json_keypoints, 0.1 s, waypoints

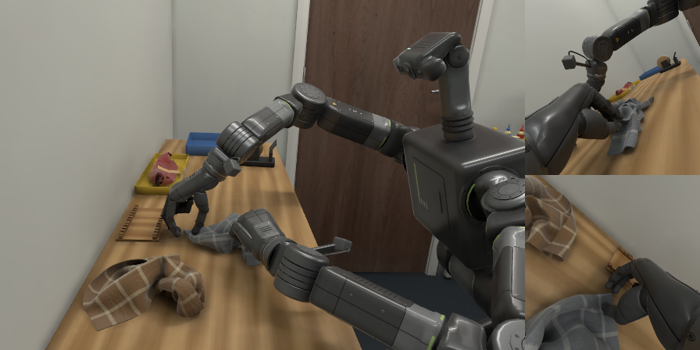R 698 24 816, 2 2 -100, 100 7 2, 23, tips 15 28 124, 24 66 126, 6 66 125, -10 40 66, -22 39 59. L 559 114 838, 18 -72 -67, -35 59 -72, 0, tips 15 -37 126, 25 -50 126, 7 -53 127, -10 -40 66, -22 -39 59. Base. Camera 625 873 1231, -10 -94 -32, -99 8 6
{"right": {"points": [696.3, 22.2, 936.0, 677.0, 22.9, 815.7, 719.8, 25.7, 816.5], "thumb": [14.8, 27.9, 124.1], "index": [24.1, 65.9, 125.6], "middle": [6.2, 65.7, 125.1], "ring": [-9.8, 40.1, 65.9], "little": [-21.7, 39.1, 59.4]}, "left": {"points": [537.4, 199.8, 919.3, 555.7, 119.8, 831.2, 562.7, 107.9, 845.7], "thumb": [15.1, -37.4, 126.1], "index": [24.9, -50.2, 125.7], "middle": [6.7, -52.8, 127.5], "ring": [-9.8, -40.1, 65.7], "little": [-21.5, -39.2, 59.4]}, "base": [0.0, 0.0, 0.000]}

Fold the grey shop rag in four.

{"right": {"points": [695.3, 22.4, 932.2, 676.8, 23.0, 811.7, 719.4, 26.1, 812.8], "thumb": [14.9, 27.5, 124.9], "index": [24.2, 66.1, 125.6], "middle": [6.1, 66.3, 125.9], "ring": [-9.9, 40.2, 65.9], "little": [-21.4, 39.2, 59.3]}, "left": {"points": [537.8, 199.9, 919.4, 556.0, 119.8, 831.4, 563.0, 108.0, 845.9], "thumb": [17.1, -60.3, 117.1], "index": [21.2, -39.2, 121.7], "middle": [4.9, -39.7, 120.7], "ring": [-9.8, -40.1, 62.7], "little": [-20.5, -39.2, 56.4]}, "base": [0.0, -0.6, 0.000]}
